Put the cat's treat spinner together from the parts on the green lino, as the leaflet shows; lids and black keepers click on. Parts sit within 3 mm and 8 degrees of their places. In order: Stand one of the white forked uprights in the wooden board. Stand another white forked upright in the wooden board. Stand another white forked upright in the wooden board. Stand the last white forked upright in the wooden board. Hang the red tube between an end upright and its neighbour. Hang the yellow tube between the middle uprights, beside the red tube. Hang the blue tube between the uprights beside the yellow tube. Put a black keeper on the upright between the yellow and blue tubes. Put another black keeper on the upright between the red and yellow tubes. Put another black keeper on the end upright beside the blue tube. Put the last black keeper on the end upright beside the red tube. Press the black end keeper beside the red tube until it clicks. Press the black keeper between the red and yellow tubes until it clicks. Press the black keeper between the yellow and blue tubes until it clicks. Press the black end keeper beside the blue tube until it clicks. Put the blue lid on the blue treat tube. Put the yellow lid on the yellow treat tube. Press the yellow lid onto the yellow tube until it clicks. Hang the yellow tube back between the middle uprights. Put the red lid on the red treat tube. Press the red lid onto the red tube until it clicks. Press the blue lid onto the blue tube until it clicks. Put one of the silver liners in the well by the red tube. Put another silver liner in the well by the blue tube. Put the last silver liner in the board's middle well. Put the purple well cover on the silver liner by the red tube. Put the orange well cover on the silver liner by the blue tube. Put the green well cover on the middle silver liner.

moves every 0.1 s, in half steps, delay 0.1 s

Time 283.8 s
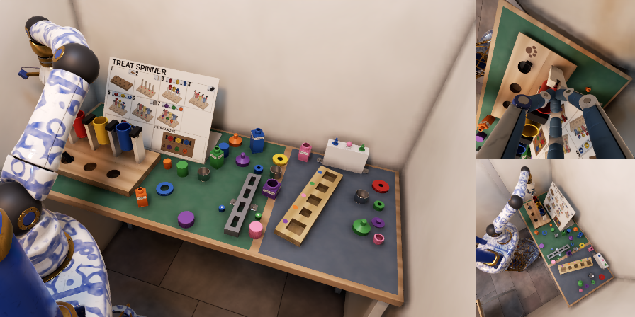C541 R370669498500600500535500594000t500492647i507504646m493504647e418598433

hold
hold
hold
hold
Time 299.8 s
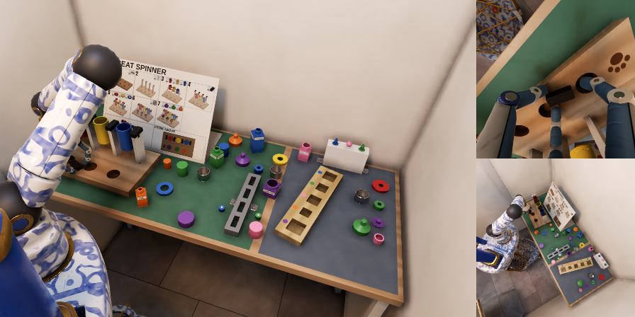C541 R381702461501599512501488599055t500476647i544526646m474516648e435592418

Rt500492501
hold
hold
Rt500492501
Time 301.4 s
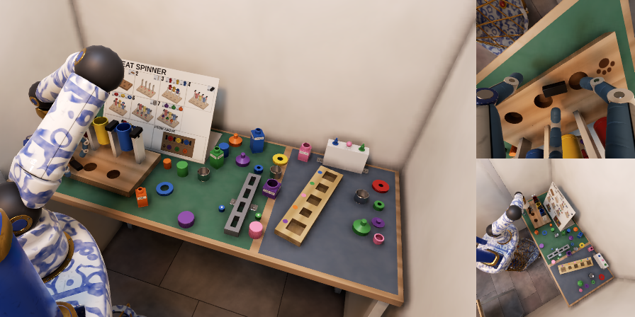C541 R380695463499600509483491598083t500435647i544526646m472516647e437591416

R490482512493438497500
R490484512493438497500
R490484512493438495500
R486486515495444495500
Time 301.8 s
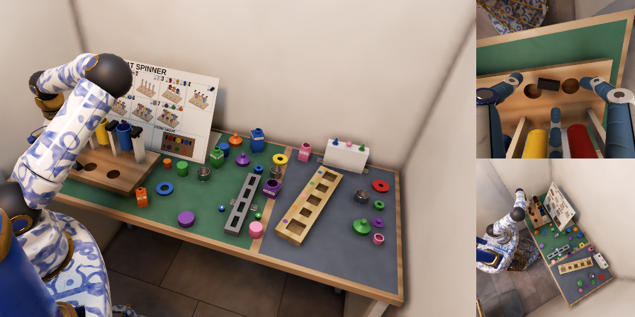C541 R378691466498600502438497578083t500435647i544526646m472516647e440598420

R485492517495456497500
R488498514498472498500
R495502507e498514513
R500502500
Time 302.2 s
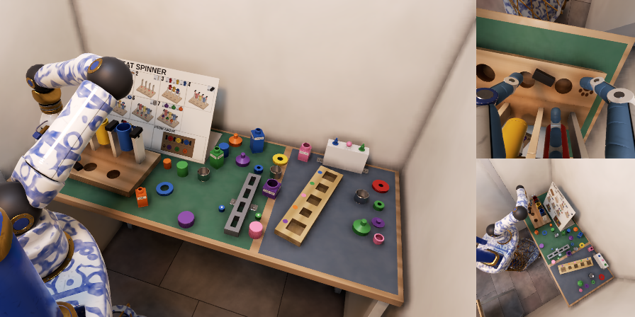C541 R375690468500600500422500563083t500435647i544526646m472516647e439601424

R500502498
hold
hold
hold
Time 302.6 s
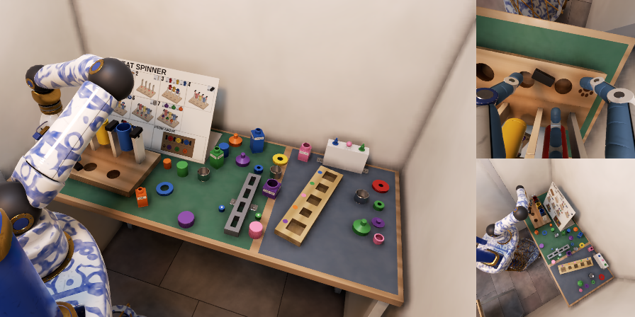C541 R375690468500600500422500563083t500435647i544526646m472516647e439602424

hold
hold
hold
Ri496498500m503498500
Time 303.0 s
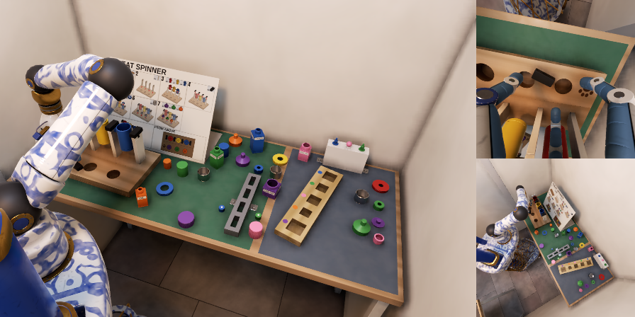C541 R375690468500600500422500563083t500435647i544526646m472516647e439602424

Ri484491501m512493501
Ri488493504
Ri489493503m513493500
Ri487492501m508495499
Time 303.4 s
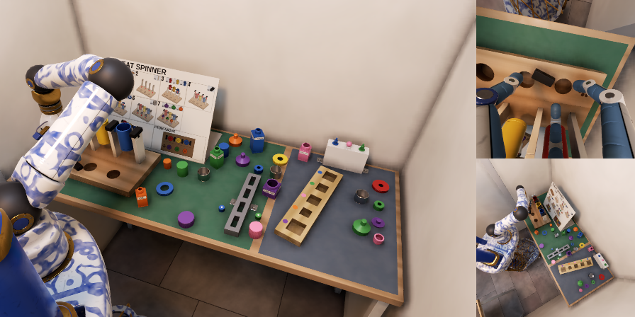C541 R375690468500600500422500563067t500435647i533520649m482511648e439602424

Ri484491499
Ri484491498
Ri487493498
Ri492495498
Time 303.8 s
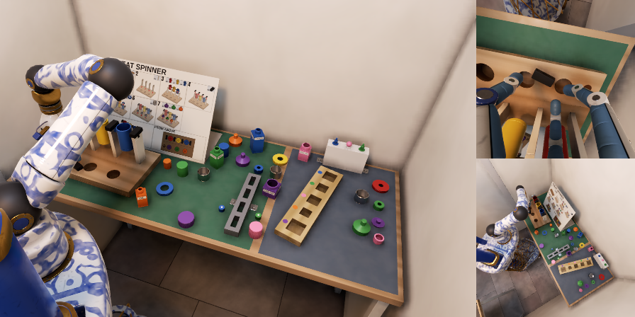C541 R375690468500600500422500563051t500435647i518510648m488507647e439602424

hold
hold
R502518502500500498500t500497500
R503536504
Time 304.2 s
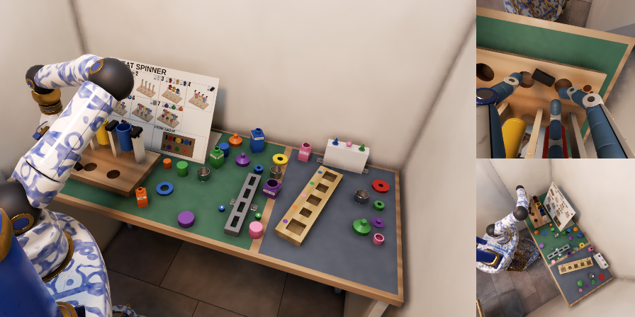C541 R376692468500600500422500563046t500435647i512507647m488507647e439602425

R503546504
R502546502
R502540502
R500528500
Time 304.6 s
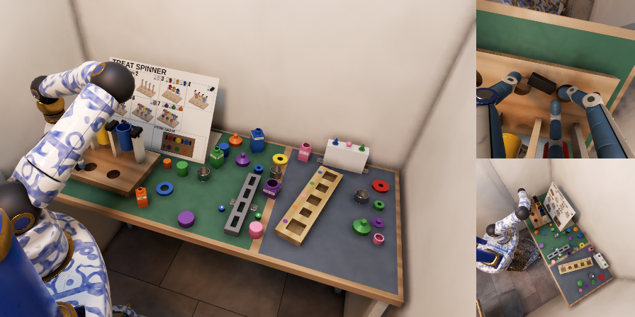C541 R376700468500600500422501563048t500432647i512507647m488507647e438605427

R500512500
R500504500
hold
hold
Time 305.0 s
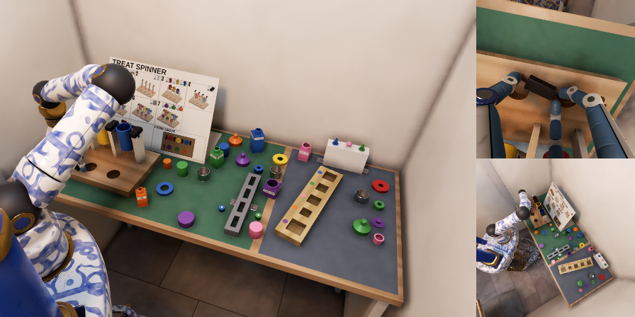C541 R376703469500600500422500563048t500432647i512507647m488507647e438607429

hold
hold
Rt500509501i497499500m503499500
Rt500510501
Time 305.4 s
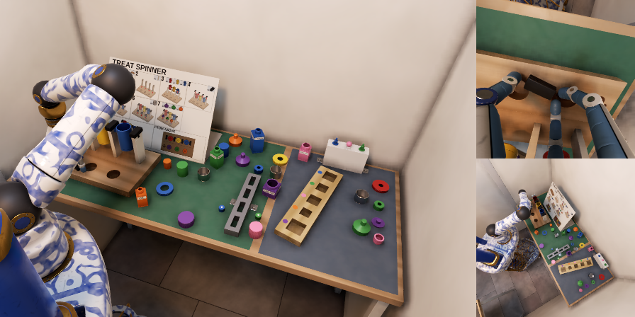C541 R376703469500600500422500563048t500432647i512507647m488507647e438607429

Rt500510501i497499500m503498500
Rt500510500i497498500m502498500
Rt500510500m503498500
Rt500510500
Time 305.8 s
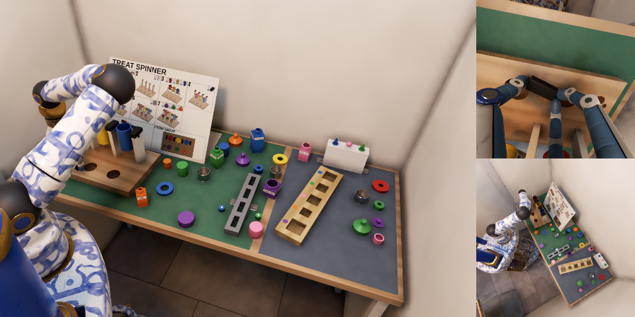C541 R376703469500600500422500563034t500445648i508506647m491506647e438607429

Rt500510500i497497499m503497499
Rt500511499i496495498m504496498
Ri496494497m504494497
Ri497493497m503493497
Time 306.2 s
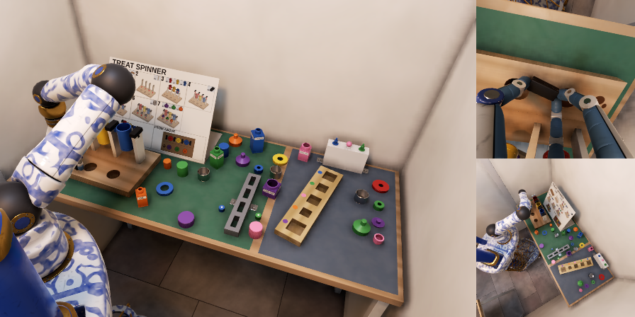C541 R376703469500600500422500563033t500448648i508506648m492507648e438607429

hold
hold
hold
hold
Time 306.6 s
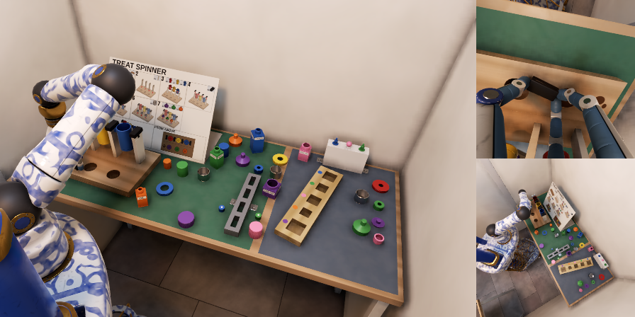C541 R376703469500600500422500563032t500447648i508506647m492506647e438607429

hold
hold
R500480498
R498458498500502500500
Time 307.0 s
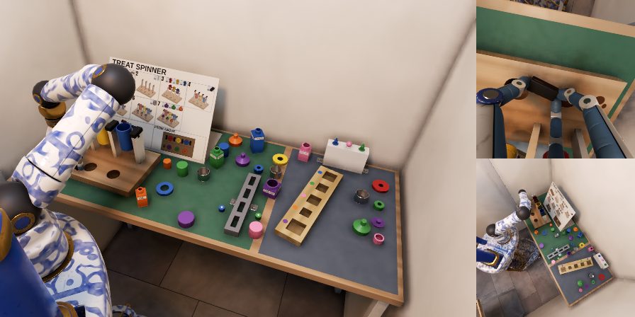C541 R376702469500600500422500563032t500447648i508506647m492506647e438607429

R495428495502518498500
R489406494506538497500
R485394495509556494500e471428460
R480398503511566494500e459432465
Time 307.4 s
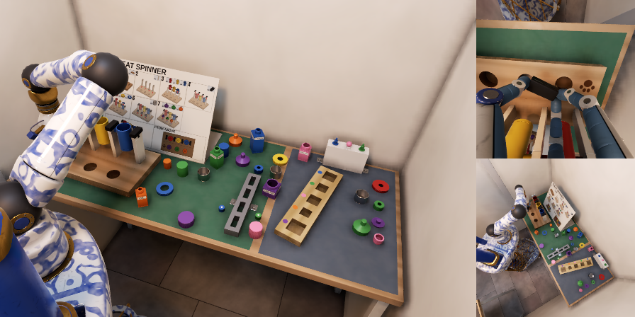C541 R374684468503600504439499580032t500447648i508506647m492506647e435594421

R481414528511570492500
R483432554508570490500
R485452578506570489500
R488466592506568489500
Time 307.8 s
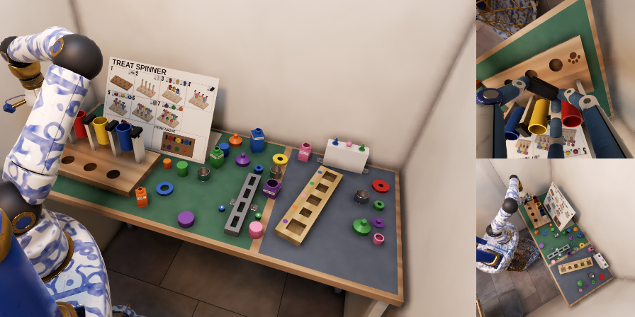C541 R371669478513599506486496599032t500447648i508506647m492506647e422587422

R490476603506568489500
R491484609504564489500
R492498595502546489500
R496512570503528491500
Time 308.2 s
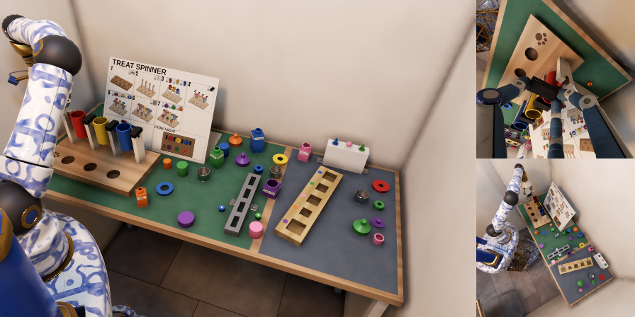C541 R370665498522598499528494596032t500447648i508506647m492506647e406596435

R500512536
R502508514
R502504502
hold
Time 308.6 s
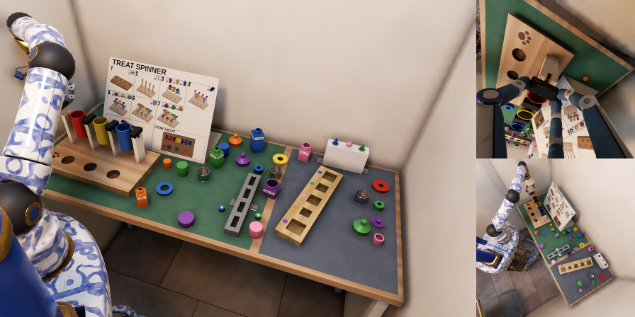C541 R370667503524597499533493594032t500447648i508506647m492506647e402600438

hold
hold
R500500500
hold
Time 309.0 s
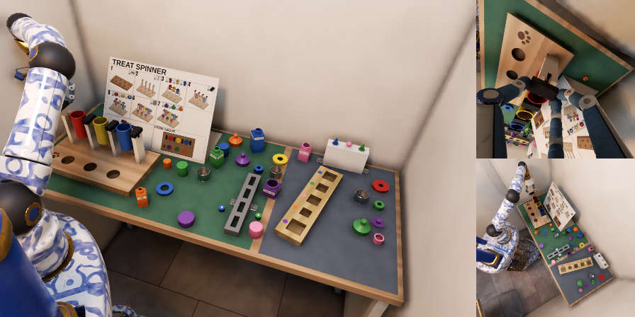C541 R370667503524597499533492594032t500447648i508506647m492506647e402600438

hold
hold
hold
hold
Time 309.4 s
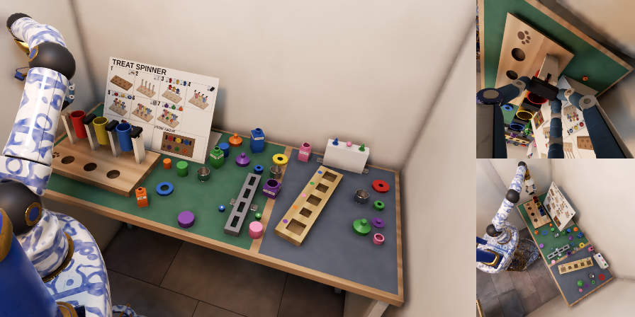C541 R370667503524597500533492594032t500447648i508506647m492506647e402600438

hold
R502506502502504500500
R505514503502506500500
R505516503
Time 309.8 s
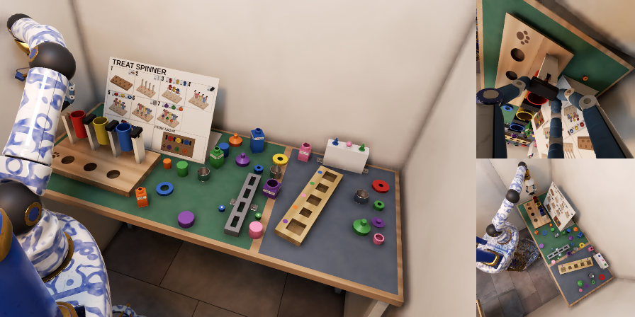C541 R370668503524597500534491594032t500447648i508506647m492506647e402600438

R502514502
R500514500
R500514500
R500510500
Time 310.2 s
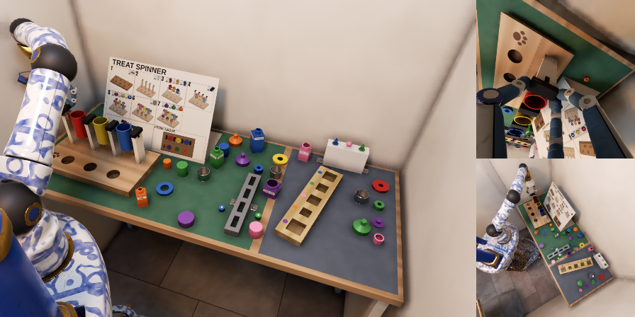C541 R370671504524597500535491593032t500447648i508506647m492506647e403601438

R502506500
R506502501
R509500503
R509498503
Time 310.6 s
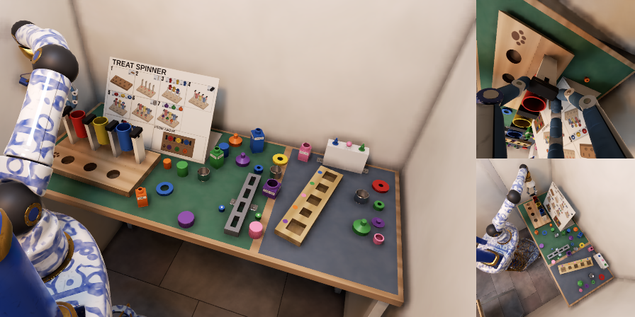C541 R371673504524597500535491593032t500447648i508506647m492506647e403602439

R506498501
R504500501501500508500
R504502501501500516500
R508502499500500520500
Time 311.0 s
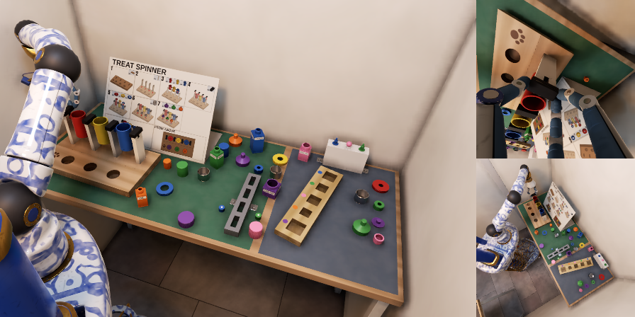C541 R372673504519598500536493593032t500447648i508506647m492506647e407601438

R506504499500500522500
R504508499502500524500
R502508500502500522500
R502504500500500514500
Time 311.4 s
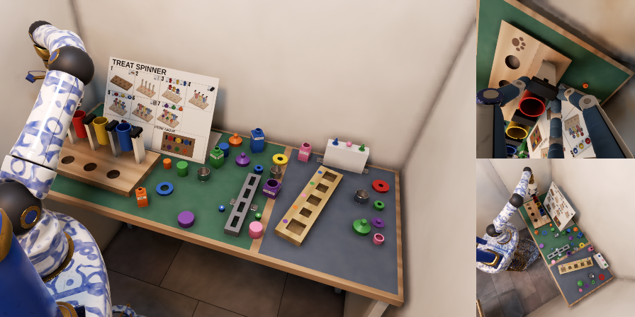C541 R373674504505600501537497593032t500447648i508506647m492506647e413601437

R500502500499500506500
hold
hold
Rt500491499i502501500m498501500
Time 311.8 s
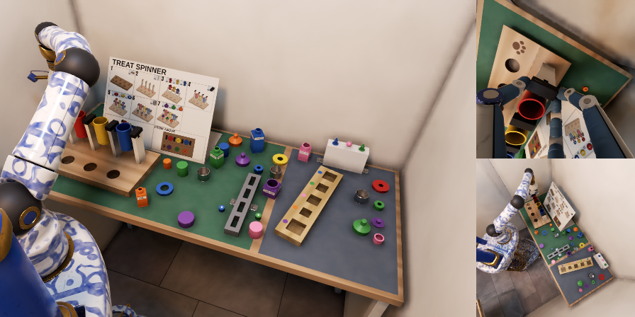C541 R373675504501600501537499593032t500447648i508506647m492506647e416602436

hold
Rt500491499
Rt500492499i502501500m498501500
Rt500495500i502501500
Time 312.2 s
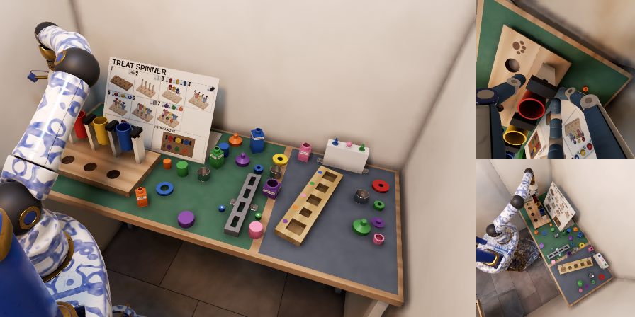C541 R373675504501600501537499593041t500437646i510506647m490507647e416602436

hold
Rt500498500
Rt500498500m499500499
Ri501500499
hold
Rm499500500
hold
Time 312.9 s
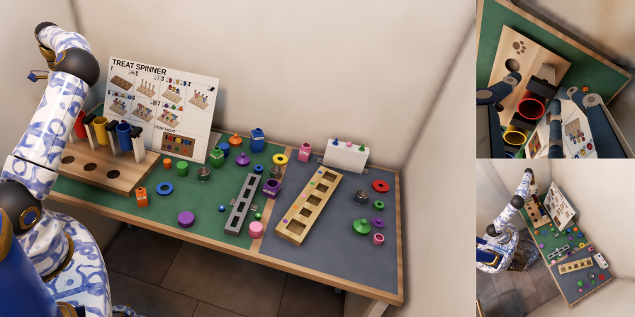C541 R373675504501600501537499593047t500432647i512507646m489507646e416602436

R500498500
R500492500
R500484500
R500480500
R500478500
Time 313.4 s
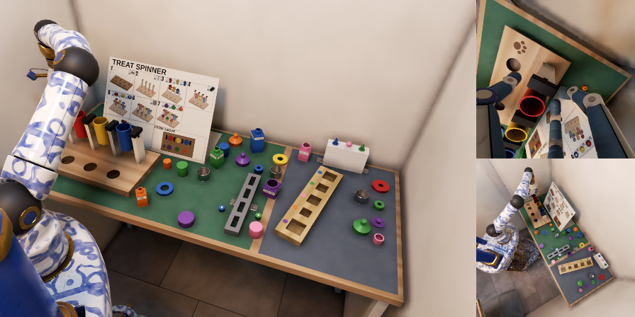C541 R373672504501600501537499593047t500432647i512507646m488507646e416601436

R500486500
hold
hold
R496484490500498500500t500511500i498499500m502499500
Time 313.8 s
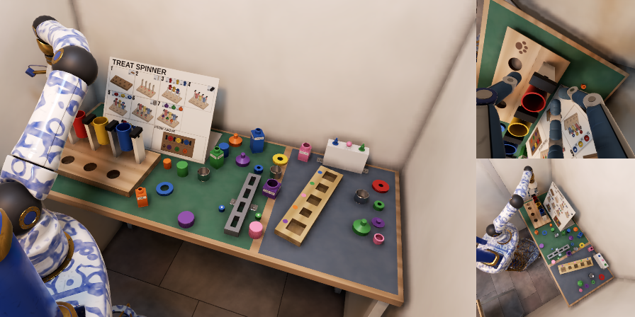C541 R373670504501600501537499593047t500432647i512507646m488507646e416600435

R492474479t500513500i496498500m504498500
R488484466498496500500t500512500
R485504462498494502500t500508500i496497500m504498500
R490510475t500506500i496497500m504498500
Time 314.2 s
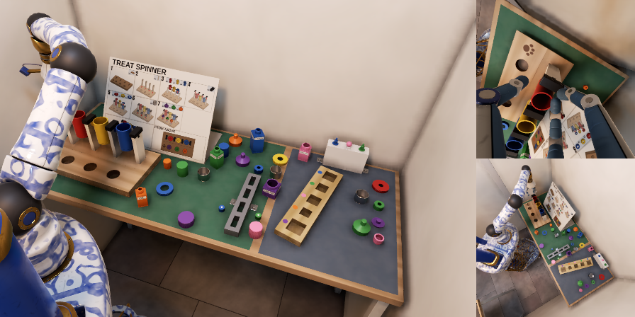C541 R371667499500600500534500594034t500445647i509506646m491505646e416598433

R496506490t500505500i496497500m504498500
Rt500505500i496498500m504498500
R500502500t500505500
Rt500505500
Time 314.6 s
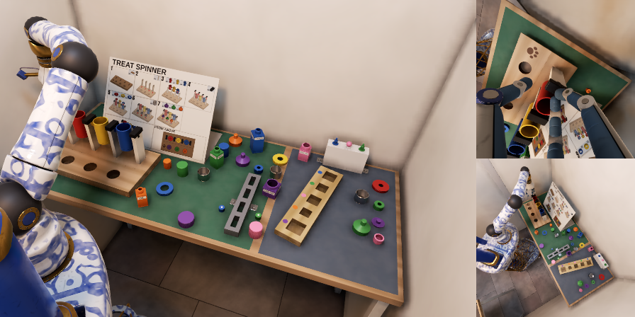C541 R370668497500600500533500594027t500451647i507503648m493503648e418597432

Rt500505500i497499499
Rt500505500m503499499
Rt500505500
Rt500505500
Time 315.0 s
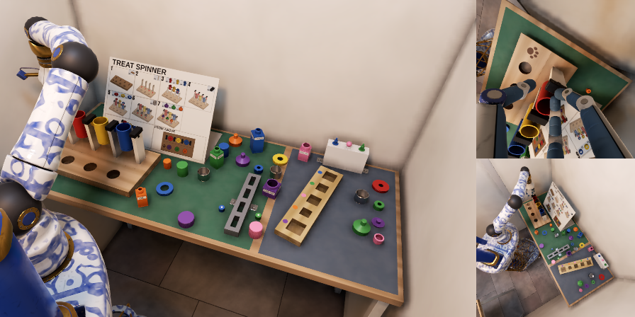C541 R370669497500600500533500594022t500457647i507503648m494503648e418597432

Rt500505500
Rt500505500
Rt500504501i501502500m498502500
hold
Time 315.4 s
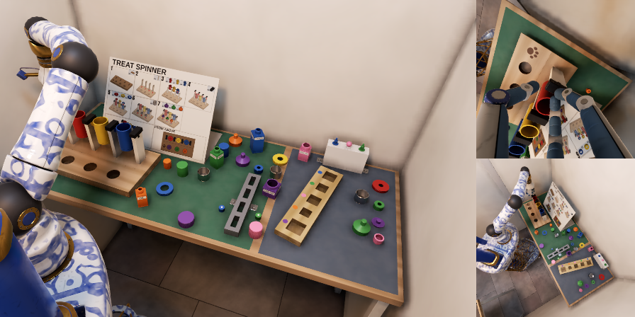C541 R370669497500600500533500594018t500463647i507503648m494503648e418597432

Rt500503502
Rt500503501i500500499m501500499
Rt500503501
Rt500503501i499499499
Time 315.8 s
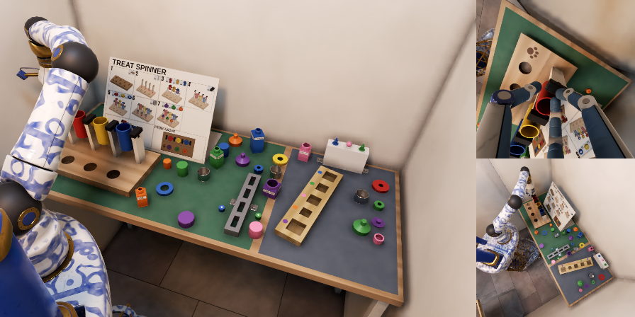C541 R370669497500600500533500594018t500466648i508504648m492504648e418597432

Rt500503501i498499499m502499499
Rt500504501
Ri498499499
Rt500504501m501500499
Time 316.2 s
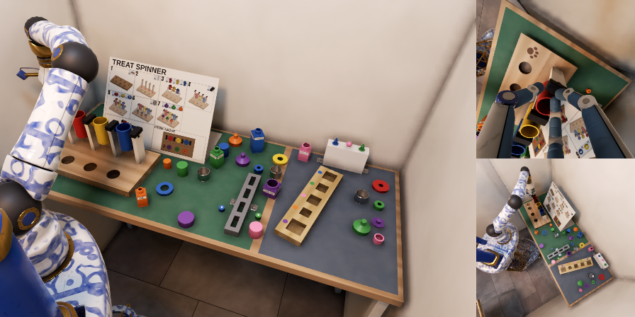C541 R370669497500600500533500594015t500470650i507504647m493504647e418597432

Rt500505501
Rt500505500
Rt500507499i499500499m502499499
Rt500508498
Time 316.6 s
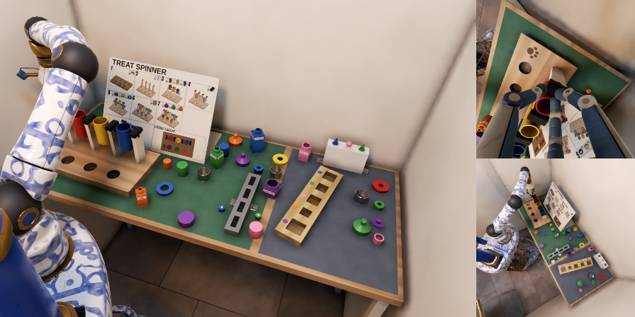C541 R370669497500600500533500594010t500477650i507503647m493504647e418597432

Rt500507499
Rt500507499i498500499m502500499
Rt500507498
Rt500507498
